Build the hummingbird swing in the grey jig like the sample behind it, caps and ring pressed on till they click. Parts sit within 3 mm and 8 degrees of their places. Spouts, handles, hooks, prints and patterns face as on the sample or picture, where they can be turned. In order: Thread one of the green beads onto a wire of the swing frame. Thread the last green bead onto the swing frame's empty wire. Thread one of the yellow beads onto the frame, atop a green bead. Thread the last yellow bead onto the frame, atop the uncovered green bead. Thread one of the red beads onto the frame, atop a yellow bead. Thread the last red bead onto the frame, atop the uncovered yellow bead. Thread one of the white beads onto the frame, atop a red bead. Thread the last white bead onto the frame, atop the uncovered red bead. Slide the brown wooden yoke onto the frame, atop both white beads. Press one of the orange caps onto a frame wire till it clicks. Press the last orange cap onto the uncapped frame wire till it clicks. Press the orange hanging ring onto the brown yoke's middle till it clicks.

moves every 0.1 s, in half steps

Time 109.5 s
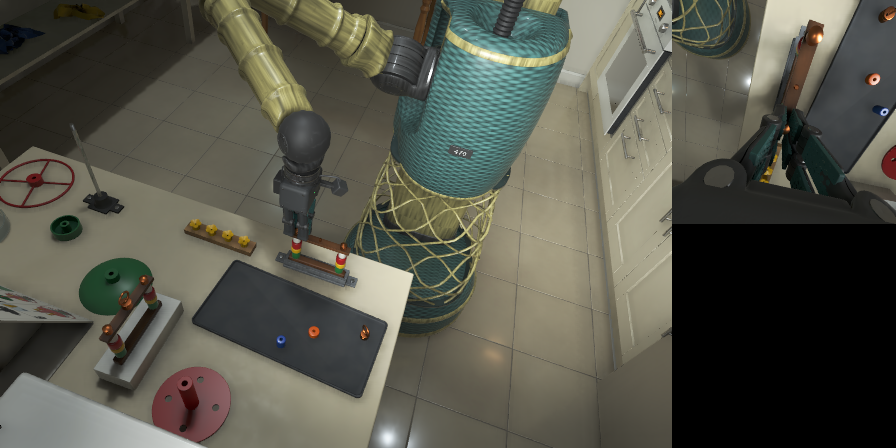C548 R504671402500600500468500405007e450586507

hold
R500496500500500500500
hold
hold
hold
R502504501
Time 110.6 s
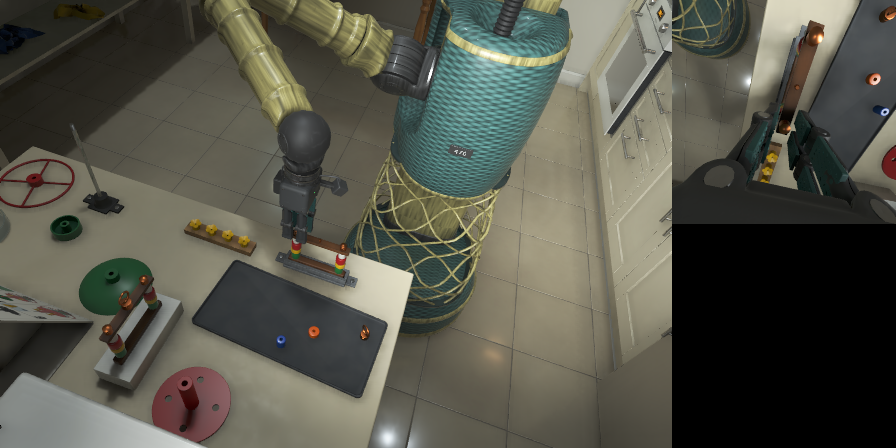C548 R504672402500600500468500405022e450587507

R504486497
R510472489
R530466465500508500500
R551472442500520500500
R563494428502528501500
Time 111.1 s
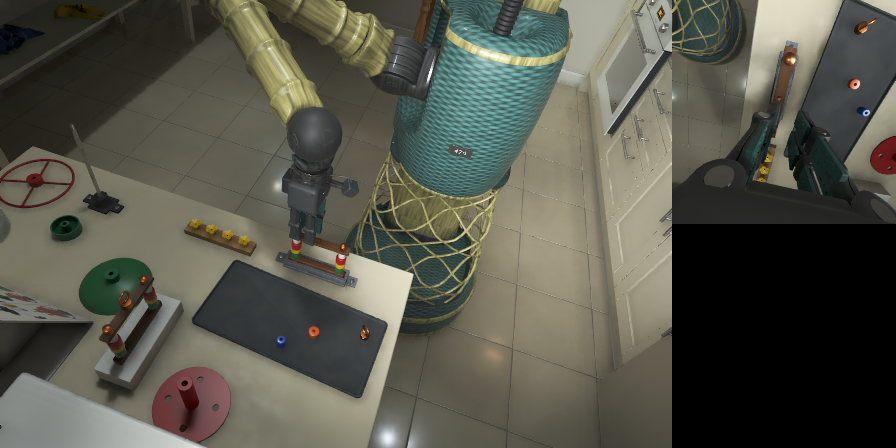C548 R510666395500600500461500408022e455581499

R563512426500534500510
R560524429498538499500
R556528436498538499500
R555532440498538499500
R553534439497540501500
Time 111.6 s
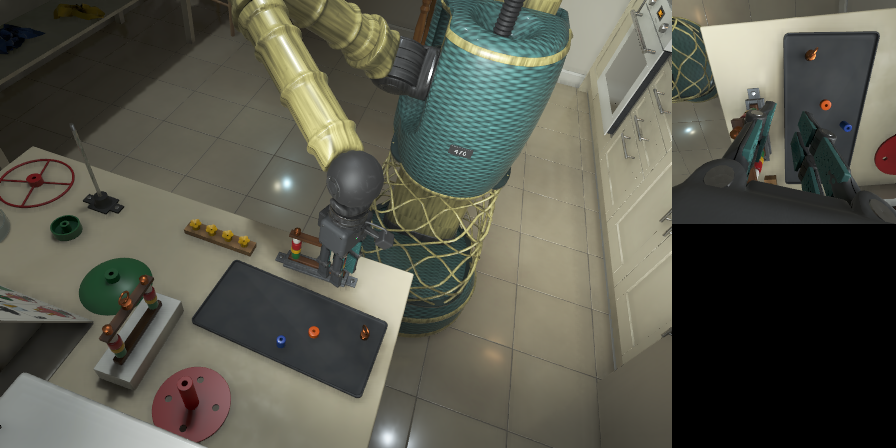C548 R526671377500600501433500426032e470574476

R554538437497540501500
R555540435498538499500
R549542441498532499500
R541540451498524499500
R530530465498516499500
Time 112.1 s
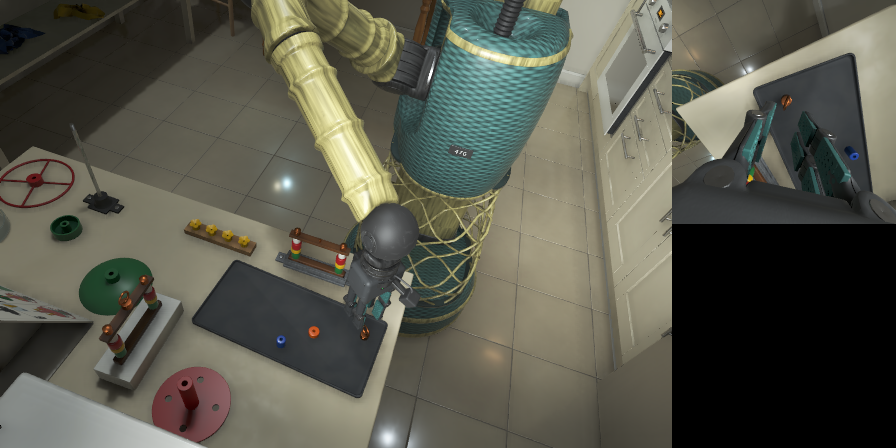C548 R539682361499600501413500450032e484574456

R518520480500510500500
R508510493
hold
R499500502498500499500
hold
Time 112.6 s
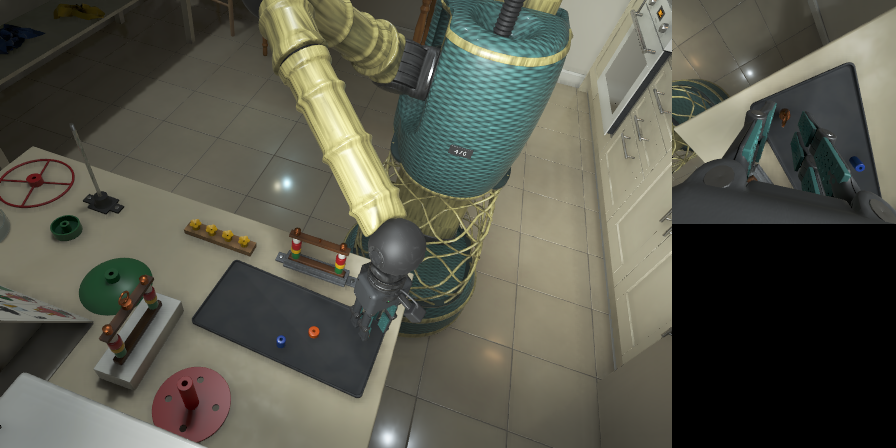C548 R541685359499600500411500454032e486575452

hold
hold
R500510500
R498522499500502500500
R498532499
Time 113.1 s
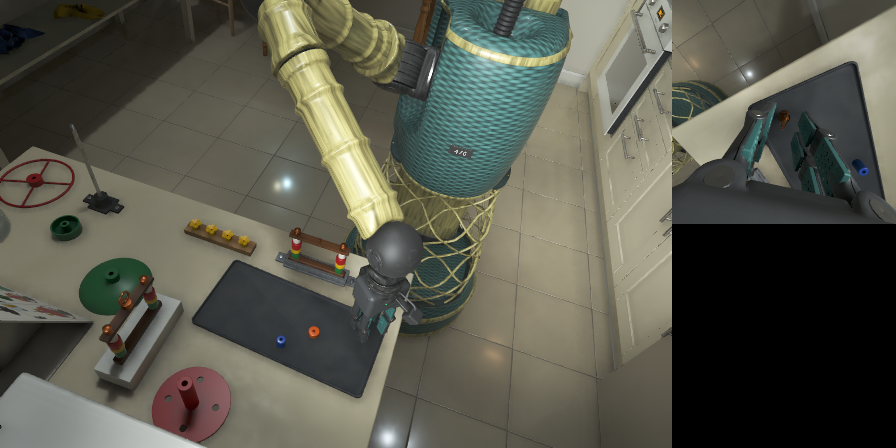C548 R541688359500600500411500455032e486576452

R498536499
R500528500
R500516500
R502506501
hold
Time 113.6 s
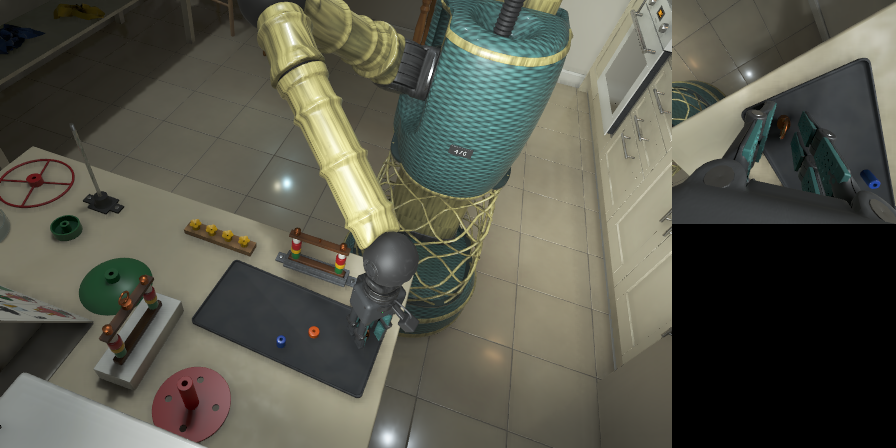C548 R541693359500600500411500455032e486578449

hold
R500500500500500500468
hold
hold
hold
hold
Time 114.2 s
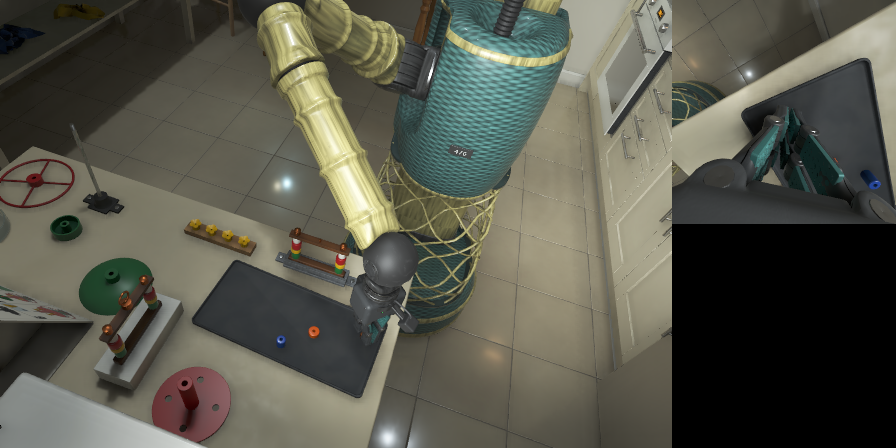C548 R541694359500600500411500455003e486578449

hold
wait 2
R498486504
R494470508e499482517
R480454519500496500500
R466444530500492500500
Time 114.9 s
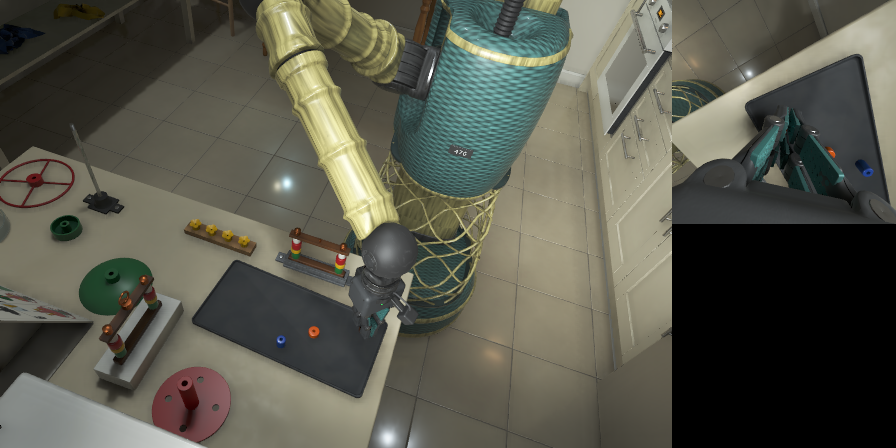C548 R539688361500600500411500454003e485575453

R459448536500482500500
R461458537502470501500
R466468535502464501500
R467474533502464501500
R468476531500466500500
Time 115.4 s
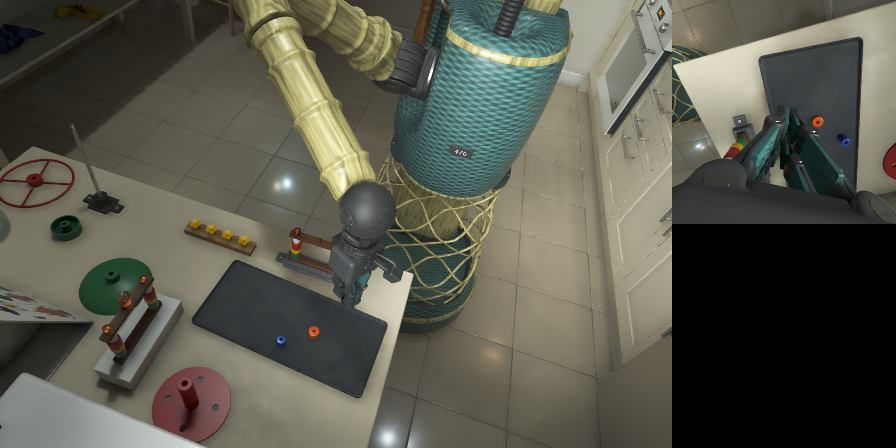C548 R529677370500600500426500432003e474574468

R469476529500466500500
R469476529502464501500
R470478532502464501500
R468478536500466500500
R464476539500466500500
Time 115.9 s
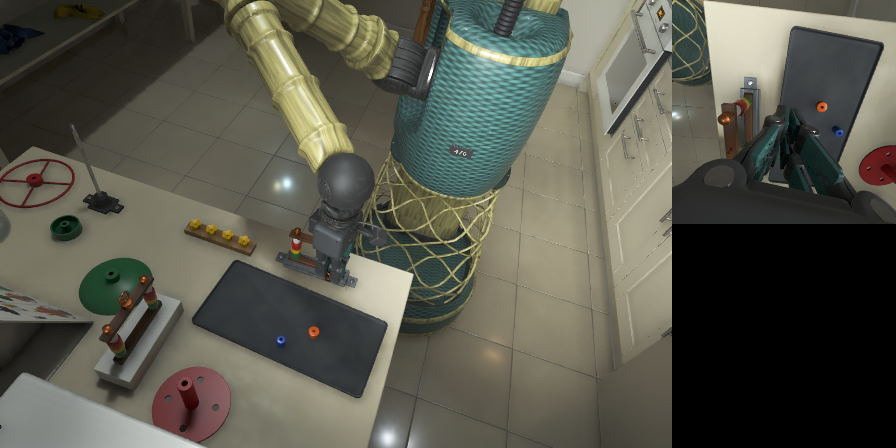C548 R520671379500600500452500412003e464578480

R465474541502470501500
R468474540502478501500
R478480532500488500500
R490486522
R498494510
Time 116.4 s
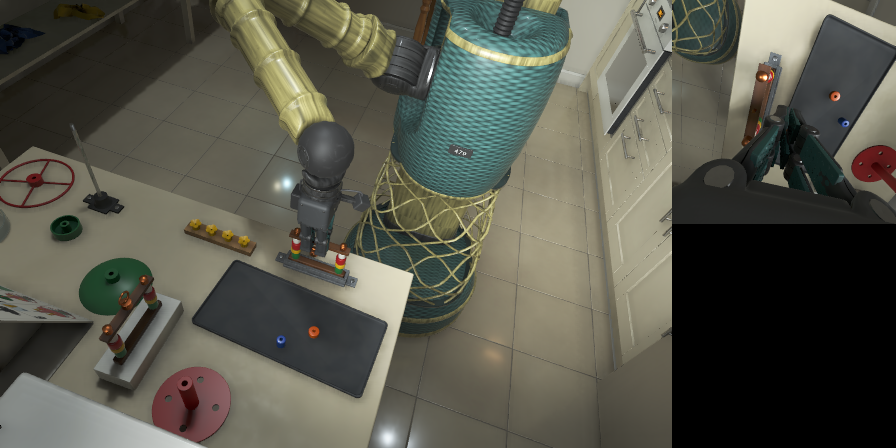C548 R513665388500600500468500405003e458580492

hold
hold
hold
hold
R507498510
R510498522
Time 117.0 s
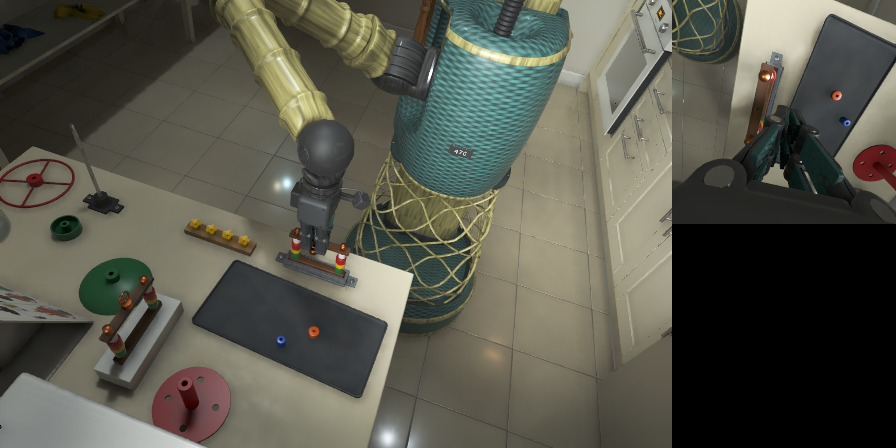C548 R513665389500600500468500405003e458580493

R512500532
R514500535
R512502532
R510504525
R506504516
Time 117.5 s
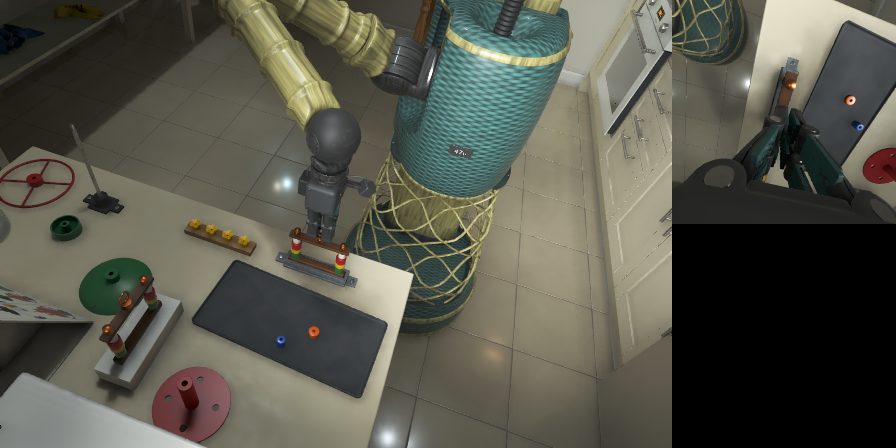C548 R516666397500600500468500405003e456580498

R503502508502500501500
R503504504
R502508501
R500512500
R500516500
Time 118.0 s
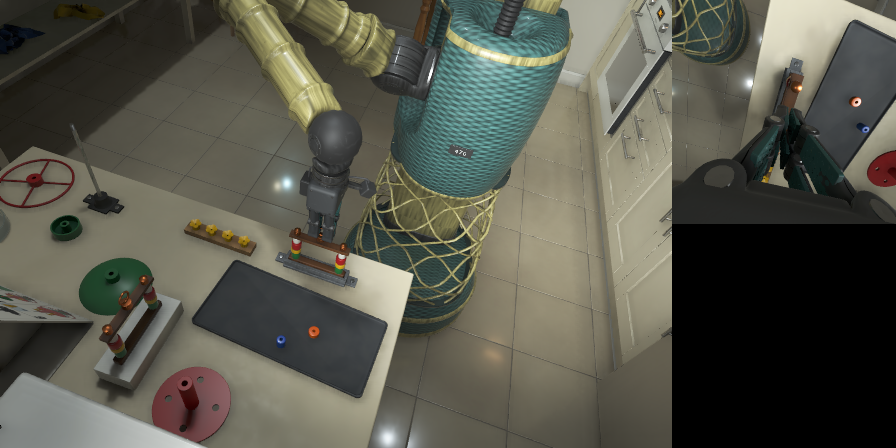C548 R516668398499600500468500405003e456581498

hold
hold
hold
R500510500
R500518500
R500524500
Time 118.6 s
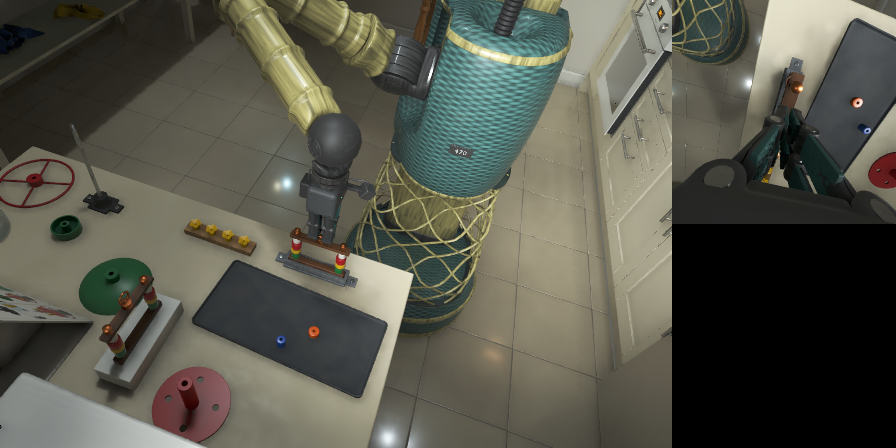C548 R516669398499600500468500405003e455581498

R500532500
R500536500
R500540500
hold
hold
R500528500
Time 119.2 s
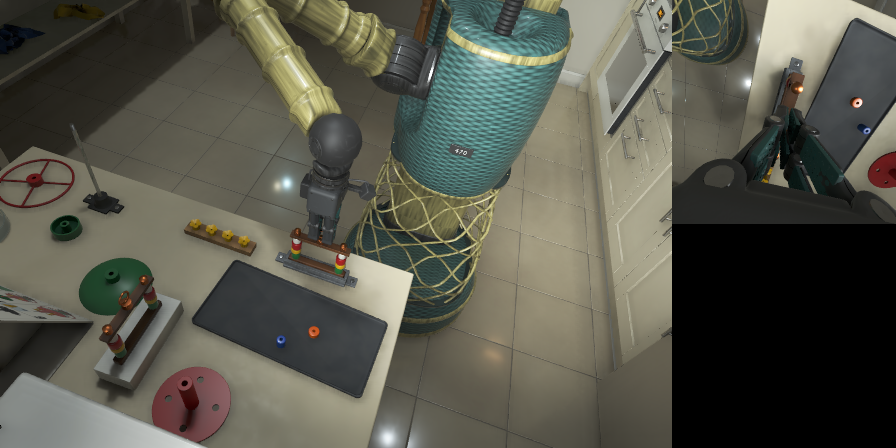C548 R516669398499600499468499405003e455581498

R500518500
R500508500
R500498500
R500494500
R500492500
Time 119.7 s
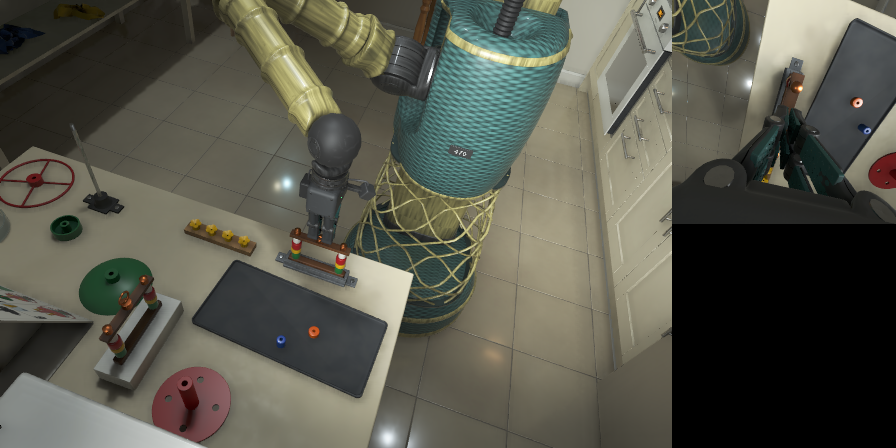C548 R516668398500600500468500405003e456581498

R502492501
hold
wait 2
R500502500
R500506500500500500512
hold
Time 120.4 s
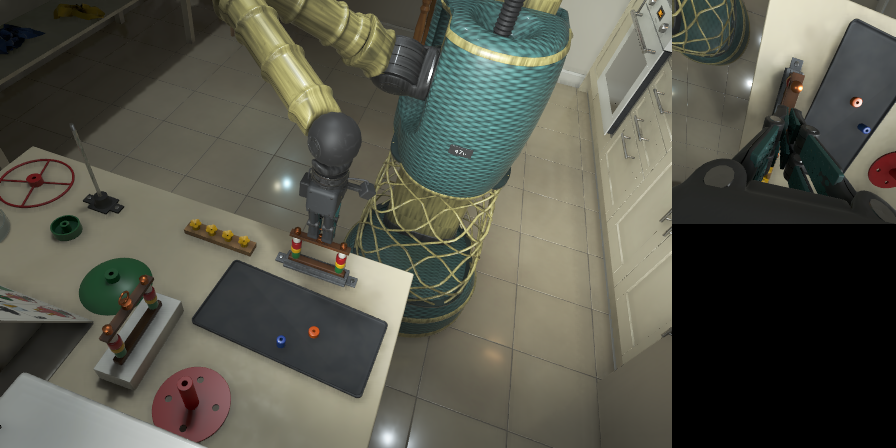C548 R516668398500600500468500405005e455581498

hold
hold
R502498501
R502486501
R501466503500500500540
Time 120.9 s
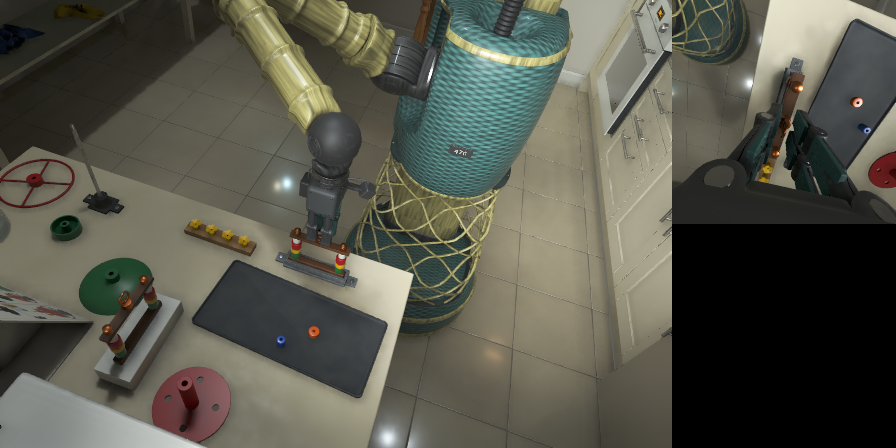C548 R516667398500600500468500405018e456581498

R503436508500500500540
R508414517500500500540
R515410538500500500540
R521420558500500500530
R523442568
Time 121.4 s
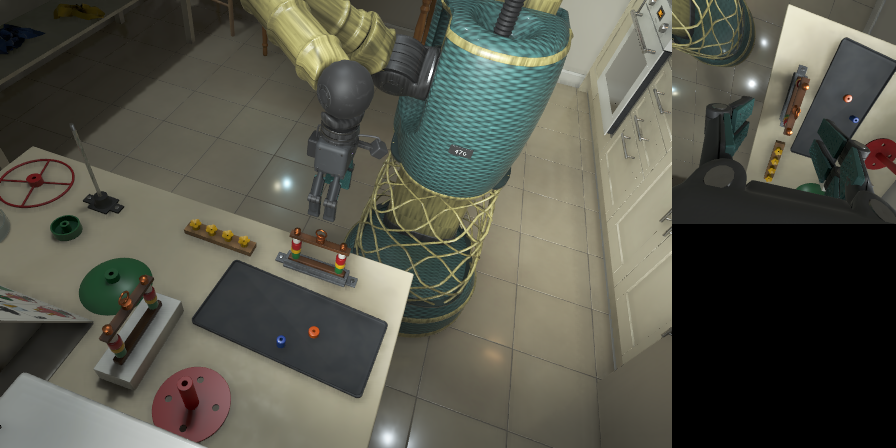C548 R519647406500600500468500405091e456576509

R523462564
R518480546
R511490529
R505496513
hold
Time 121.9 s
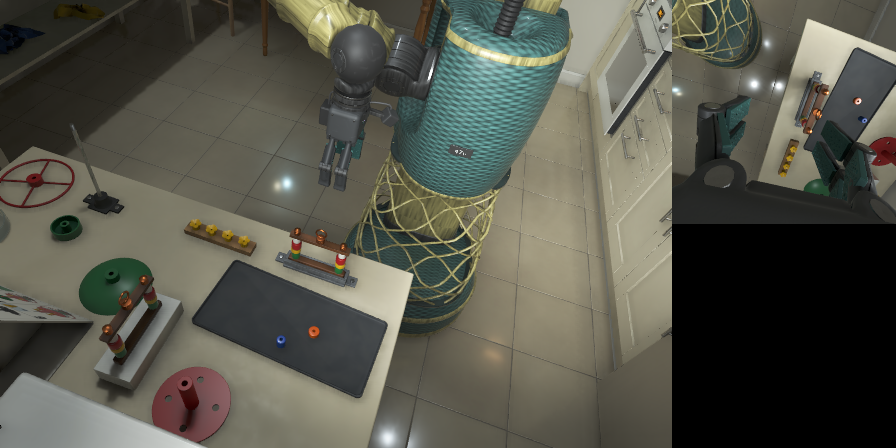C548 R522641417500600500468500405090e455575517

hold
hold
R502500501
hold
hold
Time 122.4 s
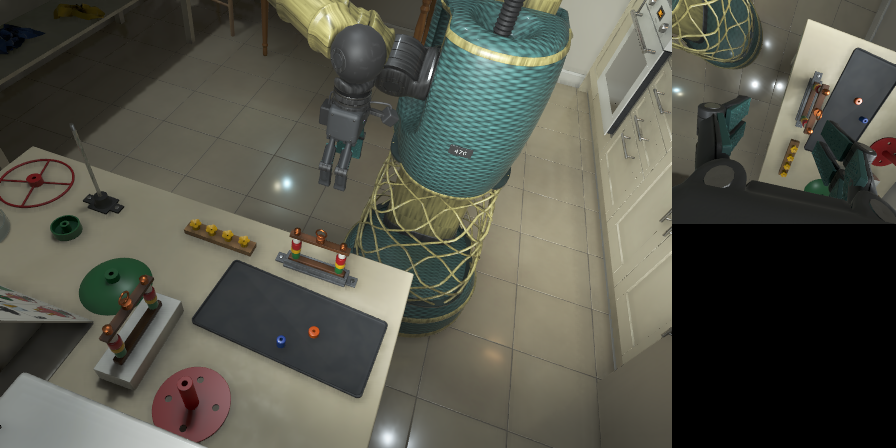C548 R522641417500600500468500405090e455575517

hold
hold
hold
hold
hold
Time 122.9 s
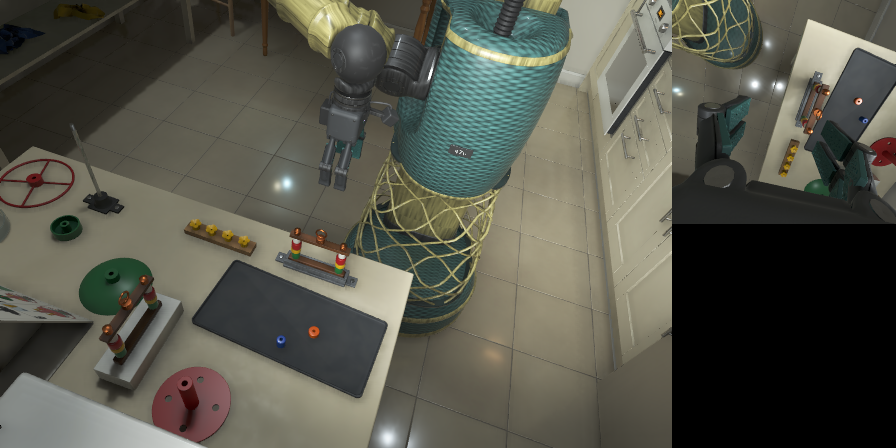C548 R522641417500600500468500405090e455575517

done
